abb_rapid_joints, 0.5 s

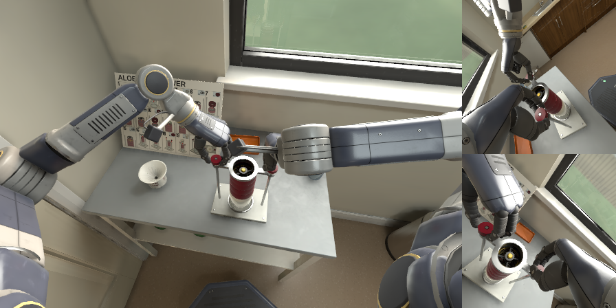R joints 44 99 -93 130 58 -85 99, 403 -131 245, 0 1 -100, 99 -16 0, 3, tips 25 44 119, 23 58 123, 5 66 124, -10 43 56, -22 42 51. L joints 27 76 -74 86 103 -80 -49, 442 8 244, 0 -1 -100, 25 97 -1, 21, tips 21 -30 124, 24 -67 126, 6 -66 125, -10 -43 56, -22 -42 51. Torso joints 608. Base. Head -5 52. Camera 110 -4 683, 62 -6 -79, -9 -100 0
T_ROB_R: MoveAbsJ [43.9,99.3,-93.2,129.6,58.1,-85.2,99.1], vmax, fine, tool0;
T_ROB_R: g_MoveTo 2.9;
T_ROB_R: Set_thumb [25.4,44.1,119.1];
T_ROB_R: Set_index [22.6,58.0,123.1];
T_ROB_R: Set_middle [5.2,66.2,124.4];
T_ROB_R: Set_ring [-10.5,42.7,56.0];
T_ROB_R: Set_little [-21.9,41.8,50.7];
T_ROB_L: MoveAbsJ [27.2,76.1,-73.7,85.7,102.6,-79.8,-49.0], vmax, fine, tool0;
T_ROB_L: g_MoveTo 21.2;
T_ROB_L: Set_thumb [21.5,-30.3,123.8];
T_ROB_L: Set_index [24.1,-67.0,125.6];
T_ROB_L: Set_middle [5.6,-66.0,125.3];
T_ROB_L: Set_ring [-10.2,-43.3,55.9];
T_ROB_L: Set_little [-21.9,-41.8,51.0];
Set_torso [608.0];
Set_base [0.0,0.0,0.0];
Set_head [-5.1,51.6];

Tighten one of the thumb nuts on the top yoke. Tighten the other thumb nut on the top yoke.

T_ROB_R: MoveAbsJ [63.2,100.3,-93.9,127.1,72.5,-50.8,41.3], vmax, fine, tool0;
T_ROB_R: g_MoveTo 40.2;
T_ROB_R: Set_thumb [13.0,14.3,124.4];
T_ROB_R: Set_index [23.6,71.2,124.8];
T_ROB_R: Set_middle [6.1,73.9,125.6];
T_ROB_R: Set_ring [-9.5,39.7,59.0];
T_ROB_R: Set_little [-20.9,38.8,53.7];
T_ROB_L: MoveAbsJ [33.9,75.0,-77.1,104.3,75.8,-69.0,3.7], vmax, fine, tool0;
T_ROB_L: g_MoveTo 38.5;
T_ROB_L: Set_thumb [17.0,-20.7,123.8];
T_ROB_L: Set_index [23.6,-74.6,124.9];
T_ROB_L: Set_middle [5.7,-73.9,124.5];
T_ROB_L: Set_ring [-10.2,-41.3,60.9];
T_ROB_L: Set_little [-21.9,-41.8,54.0];
Set_torso [608.8];
Set_base [0.0,-0.1,-0.1];
